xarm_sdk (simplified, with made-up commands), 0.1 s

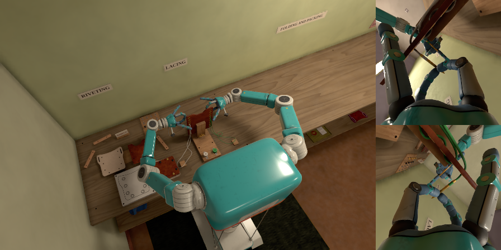R 535 -64 191, 1 99 -14, 1 14 99, 0, tips 0 -6 111, 91 0 113, 0 7 111, -91 0 113. L 537 72 191, -1 -99 -14, 0 14 -99, 0, tips 0 6 111, 91 0 113, 0 -7 111, -91 0 113. Base. Camera -244 330 1379, 51 -17 -84, -40 -92 -5
right.set_servo_cartesian([535.5, -63.7, 190.7, 98.0, -0.4, 179.2])
right.set_gripper_position(0)
right.move_thumb(0.0, -6.2, 111.3)
right.move_index(90.9, 0.0, 112.6)
right.move_middle(0.0, 6.8, 111.4)
right.move_ring(-90.9, 0.0, 112.8)
left.set_servo_cartesian([537.4, 72.0, 190.7, -98.1, -0.1, 179.6])
left.set_gripper_position(0)
left.move_thumb(0.0, 5.8, 111.1)
left.move_index(91.5, 0.0, 112.7)
left.move_middle(0.0, -6.9, 111.1)
left.move_ring(-90.8, 0.0, 113.0)
base.move(0.0, 0.0, 0.0)

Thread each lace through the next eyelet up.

right.set_servo_cartesian([536.6, -69.3, 191.3, 98.0, -0.4, 179.3])
right.move_thumb(0.0, -5.0, 110.2)
right.move_index(91.0, 0.0, 112.5)
right.move_middle(0.0, 4.5, 109.6)
right.move_ring(-91.4, 0.0, 112.1)
left.set_servo_cartesian([538.0, 78.1, 190.3, -98.1, -0.1, 180.0])
left.move_thumb(0.0, 4.9, 110.4)
left.move_index(93.9, 0.0, 110.4)
left.move_middle(0.0, -5.0, 109.6)
left.move_ring(-91.5, 0.0, 112.4)
base.move(0.2, 0.0, 0.0)
